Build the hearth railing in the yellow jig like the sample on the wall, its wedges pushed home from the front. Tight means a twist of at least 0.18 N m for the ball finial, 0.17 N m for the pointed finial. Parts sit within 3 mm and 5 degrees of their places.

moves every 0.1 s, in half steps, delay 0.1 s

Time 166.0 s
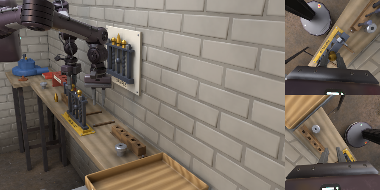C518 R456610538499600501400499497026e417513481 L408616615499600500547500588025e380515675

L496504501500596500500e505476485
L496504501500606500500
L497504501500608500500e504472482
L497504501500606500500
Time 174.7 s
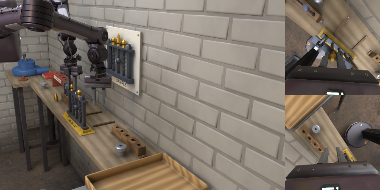C518 R456610538499600501400499497026e417514481 L408617615501600500589500454025e381508672

L497498503500606500500
L496498501502604501500
L496498501502604501500
L497498503500606500500e500468475
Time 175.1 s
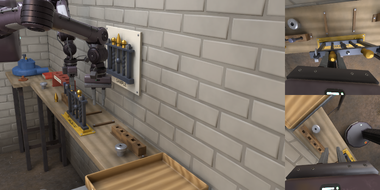C518 R456610538499600501400499497026e417514481 L408617615500600500528500404025e381502668

L497498503500606500500
L497498503500604500500
L497498503500604500500
L497498501501604498500e501488484
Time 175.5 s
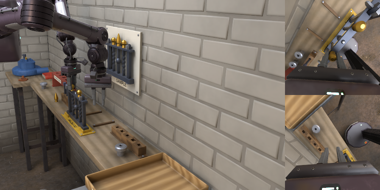C518 R456610538499600501400499497026e417514481 L408617615500600500450500413025e381495663

L497498501501604498500e503496492
L497498503500606500500e503504499
L497498503500606500500e502506501
L497498501500604500500e501500496
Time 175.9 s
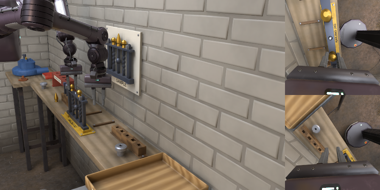C518 R456610538499600501400500497026e417513481 L408617615500600500403500476025e381493661

L497498501500604500500e503504499
L497498501500606500500
L497498501500606500500
L496498501500596500511
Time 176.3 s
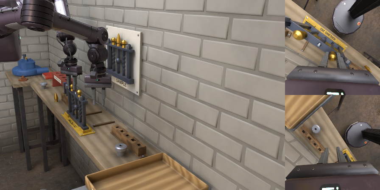C518 R456610538499600501400499497026e417513481 L408617615500600499416500554025e381493660

L496498501500560500500
hold
L497498503
L497498503500500500500
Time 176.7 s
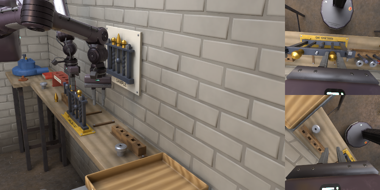C518 R456610538499600501400499497026e417513481 L408617615500600499449500586027e381489656

hold
L498500499501492498500
L498500499500456500500
L496500501500418500500
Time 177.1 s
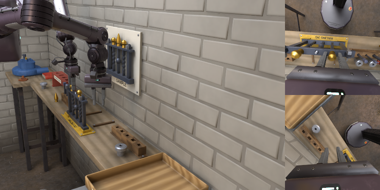C518 R456610538499600501400499497026e417513481 L408617615500600500447500585036e381489657

L497498503500402500500
L497498501500400500500
L497500501500398500500
L497500501500398500500
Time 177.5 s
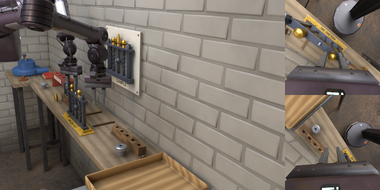C518 R456610538499600501400499497026e417513481 L408617615500600499405500531036e381495663

L497498501500398500500
L497498501501398498500
L497500501501398498500e502526513
L496500501500398500500
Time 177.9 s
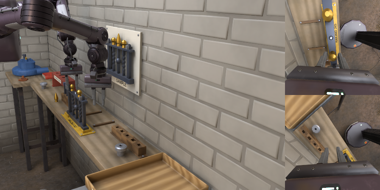C518 R456610538499600501400499497026e417513481 L408617615501600500411500455036e381502669

L497498501500398500500
L497498501500398500500
L497500501500398500500
L497500501500398500500e501528509
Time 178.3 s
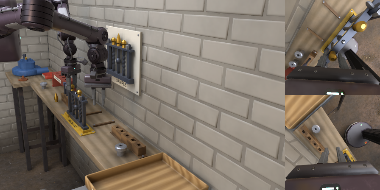C518 R456610538499600501400499497026e417513481 L408617615500600500469500405036e381508672

L497498501500398500500
L497498501500398500500
L496500501500396500500e500524506
L496500501500398500500
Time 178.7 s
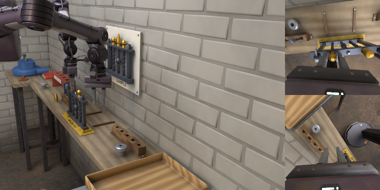C518 R456610538499600501400499497026e417513481 L408617615500600500545500411036e381515675

L497500501500398500500
L497500501500398500500
L497498501500398500500e501504498
L497498501500398500500e502492494
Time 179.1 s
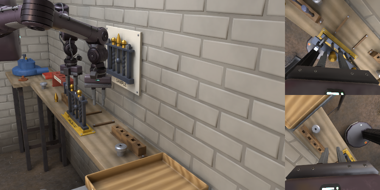C518 R456610538499600501400499497026e417513481 L408617615500600500595500469036e380520677

L496498499500398500500
L496498499500398500500e501500496
Re506494506 L497500501500398500500
L497498501500398500500e501506498
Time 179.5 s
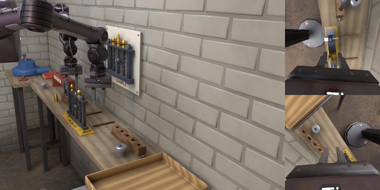C518 R456610538499600501400499497026e417514480 L408617615500600500589500545036e380520677

Re506494506 L497500503500398500500e499500497
L497500503500398500500
L497496501500398500500e499514502
L496500501500404500500
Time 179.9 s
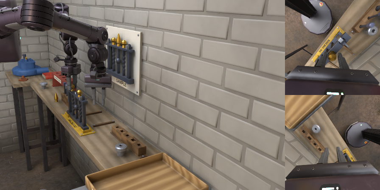C518 R456610538500600501400500497026e417513481 L408617615500600500531500595036e380520677

L497498501500442500500
L497500501500480500500
hold
L496500501500500500481
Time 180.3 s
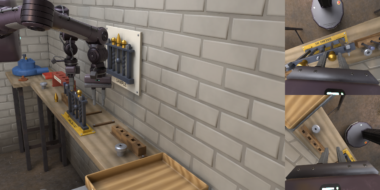C518 R456610538499600501400499497026e417513481 L408617615500600500486500599036e379523678

hold
L497498501
hold
L497498501
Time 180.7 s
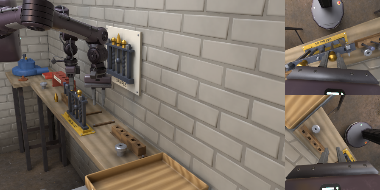C518 R456610538499600501400499497026e417513481 L408617615499600500485500599025e379523678

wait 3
L497498501500544500500
L497498501500588500500e505480491
L497498501500600500500
L497498501500600500500e506474489
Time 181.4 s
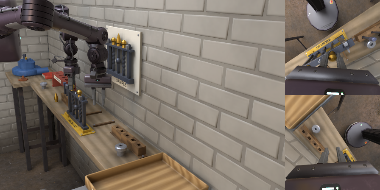C518 R456610538499600501400499497026e417513481 L408617615499600500518500598025e380521677

L497498501500602500500
L497498501500602500500
L496498501500602500500e504472487
L496498501500602500500
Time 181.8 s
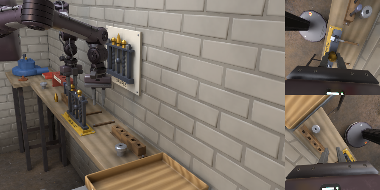C518 R456610538499600501400499497026e417513481 L408617615500600501582500557025e381516675

L496498501500602500500
L496498501499600502500e503472486
L496498501499600502500
L497498501500602500500
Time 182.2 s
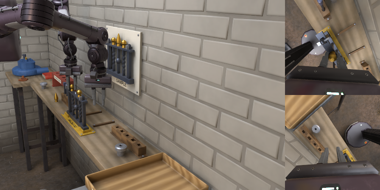C518 R456610538499600501400499497026e417513481 L408617615500600500599500483025e381510673

L497498501500602500500e503472480
L497498501500602500500
L497498501500600500500
L497498501500600500500e502472475
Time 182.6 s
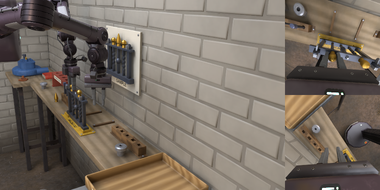C518 R456610538499600501400499497026e417513481 L408617615500600500558500419025e381504669

L497498503500602500500
L497498503501602498500
L495498503501602498500
L497498503500600500500e500472468
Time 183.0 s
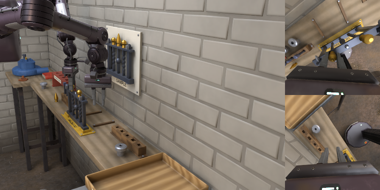C518 R456610538499600501400499497026e417513481 L408617615500600500484500401025e381497665

L497498503500600500500
L497498503500602500500e502492488
L495498503501602498500e503508503
L497498503500602500500e503504499
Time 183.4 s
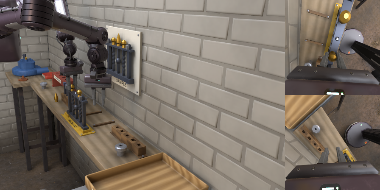C518 R456610538499600501400499497026e417513481 L408617615500600499420500441025e381493660

L497498503500600500500e502506501
L497498503500600500500e502504501
L497498501500602500500e503504499
L497498501500602500500
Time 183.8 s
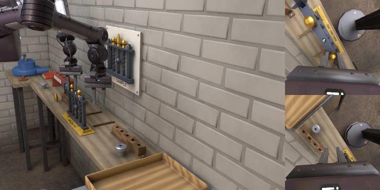C518 R456610538499600501400499497026e417513481 L408617615500600499401500514025e381493661

L497498501500602500500
L497498501500594500511
L497498501501558498500
hold
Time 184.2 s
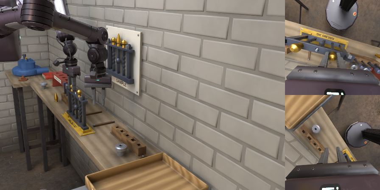C518 R456610538499600501400499497026e417513481 L408617615500600499438501578025e381490657

L497498501502502501500
L495500503502494501500
L497500501500458500500
L497498501498420499500
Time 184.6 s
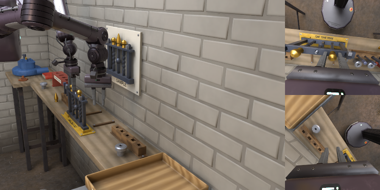C518 R456610538499600501400499497026e417513481 L408617615500600500443500582036e381489656

L497498501500404500500
L497500501500402500500
L497500501500402500500
L498498499500402500500
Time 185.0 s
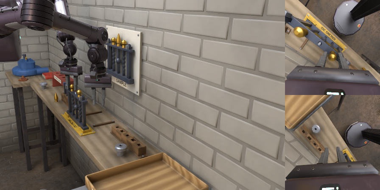C518 R456610538499600501400499497026e417513481 L408617615500600500404500529036e382495662

L498498499501404498500
L496500501501402498500e501524515
L496500501500402500500
L497498501500402500500
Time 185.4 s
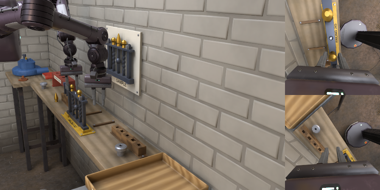C518 R456610538499600501400499497026e417513481 L408617615500600500410500456036e382501667

L497498501500402500500
L497500501500402500500
L497500501500402500500e501526511
L497500501501404498500
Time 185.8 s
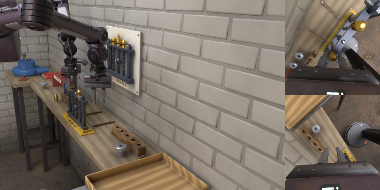C518 R456610538499600501400499497026e417513481 L408617615500600500465500406036e381508672

L497498501501402498500
L496498501500402500500
L497500501500402500500e500524506
L498500499500402500500
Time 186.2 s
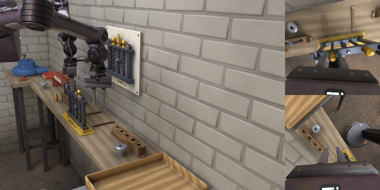C518 R456610538499600501400499497026e417513481 L408617615500600500539500408036e381513674

L498498499500402500500
L496498501500410500500
L496500501500444500500
hold
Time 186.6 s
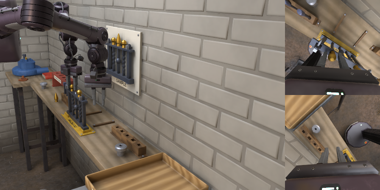C518 R456610538499600501400499497026e417513481 L408617615500600500590500457036e380519676

hold
L497498501500500500481
hold
hold
hold
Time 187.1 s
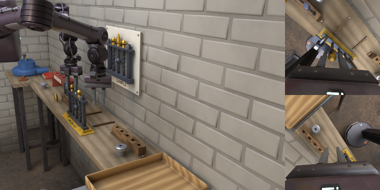C518 R456610538499600501400499497026e417513481 L408617615500600500594500465036e380520676

hold
hold
hold
hold
hold
L497500501500500500490
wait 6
L497500501500544500500e504484495
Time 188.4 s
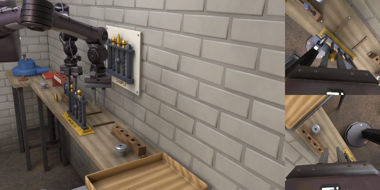C518 R456610538499600501400499497026e417513481 L408617615500600500594500465025e380520676

Re503496503 L497500501500588500500
L497500501500602500500e504472489
L496498501500604500500
L497498501500604500500
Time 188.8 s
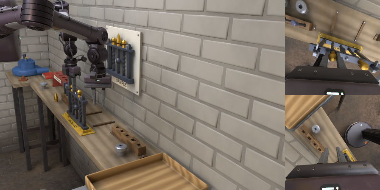C518 R456610538499600501400499497026e417513481 L408617615500600500564500423025e381515675

L497498501500604500500
L497498501500604500500e503470484
L497498501500604500500
L497498501500602500500
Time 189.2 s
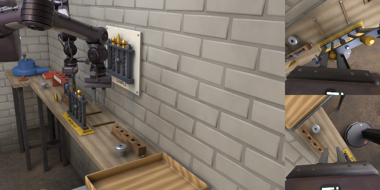C518 R456610538499600501400499497026e417513481 L408617615500600500489500401025e381509672

L497498501498602499500e500468481
L497498501498600499500
L497498501500596500500
L496498501500586500500
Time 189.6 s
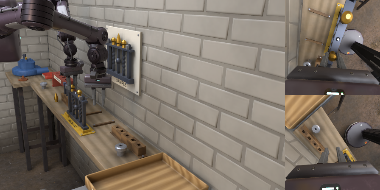C518 R456610538499600501400499497026e417513481 L408618615500600500422500437025e382502668

L497498501500578500500
L497498501500576500500
L497498501500574500500
L497498501500574500500
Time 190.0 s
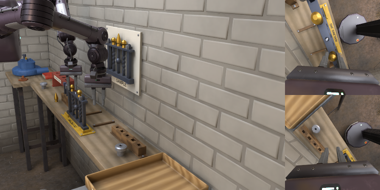C518 R456610538499600501400499497026e417513481 L408618615500600500400500494025e382498665

L497498501499576497500
L497498501498576499500
L497498501500576500500e501478471
L496498499500576500500
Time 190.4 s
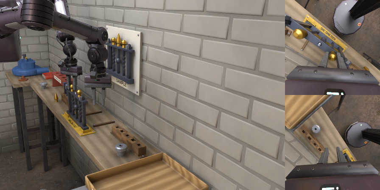C518 R456610538499600501400499497026e417513481 L408617615500600500412500548025e381494661

L496498499500570500500
L497498501500542500500
L497498503500516500500
hold
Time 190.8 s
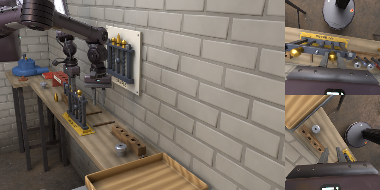C518 R456610538499600501400499497026e417513481 L408617615500600500443500582025e381490656

L497498501
L497498501501500498511
hold
hold
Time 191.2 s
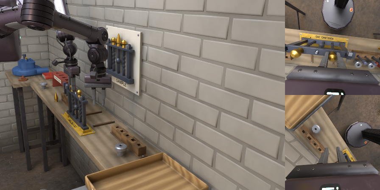C518 R456610538499600501400499497026e417513481 L408617615500600500444500583025e381490656

hold
R497498501
hold
L499498502500500500511
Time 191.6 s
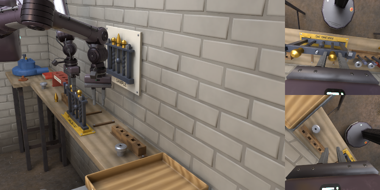C518 R456610538499600501400499497026e417513481 L408617615500600500444500583036e381490656

L506492506500492500500
L512484515500480500500
L519474532500462500500
L517468548500446500500e478502552
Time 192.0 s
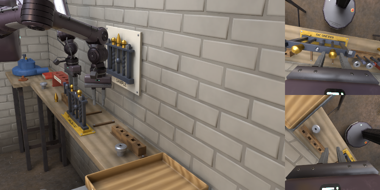C518 R456610538499600501400499497026e417513481 L410616616500600500438500579047e381489657

L500472561498440499500e472524583
L480482571498436499500e463544604
L462492580500436500500e451542600
L451498583502436501500e442540590
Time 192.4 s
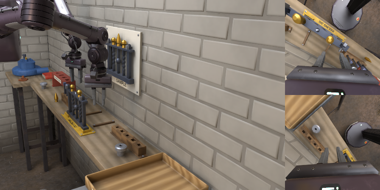C518 R456610538499600501400499497026e417513481 L411610629500600499410501544047e373493675

L447498581500436500500e432536583
L447500581500436500500e422538579
L447500581500436500500e414544572
L446500583500436500500e407550563
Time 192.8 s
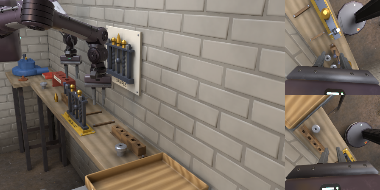C518 R456610538499600501400499497026e417513481 L400610647501600499400500495047e357501694

L446500585502436501500e402542553
L448500586502436501500e408528534
L448500584500436500500
L450498580500436500500
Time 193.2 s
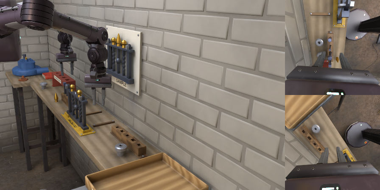C518 R456610538499600501400499497026e417513481 L388610666500600500415500448047e334510706

L450506574502436501500
L454514567502436501500
L455524557500436500500
L459534545500436500500
